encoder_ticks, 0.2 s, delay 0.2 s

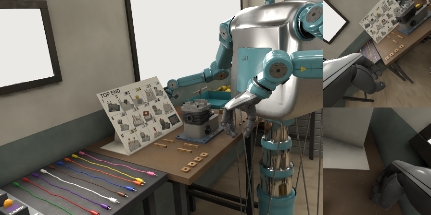R joints -17 40 26 80 54 -45 -16, 328 -594 -5, 0 -1 -100, 97 -26 0, 4, tips 17 33 106, 18 61 107, 7 44 66. L joints 32 72 -38 120 83 -56 -18, 390 269 191, 0 0 -100, -57 82 0, 18, tips 15 -30 124, 21 -63 126, 4 -63 126. Torso joints 424. Base. Camera 861 903 498, -34 -90 -26, -92 37 -10
1859,2499,2342,2964,2657,1541,1865,4,17,33,106,18,61,107,7,44,66,2414,2865,1611,3414,2996,1414,1839,18,15,-30,124,21,-63,126,4,-63,126,424,0,0,2048

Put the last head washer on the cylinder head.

1912,2423,2419,2962,2607,1469,1786,3,17,34,105,18,59,107,7,44,68,2413,2864,1610,3413,2995,1414,1838,19,15,-30,124,21,-63,126,4,-64,126,425,0,0,2048
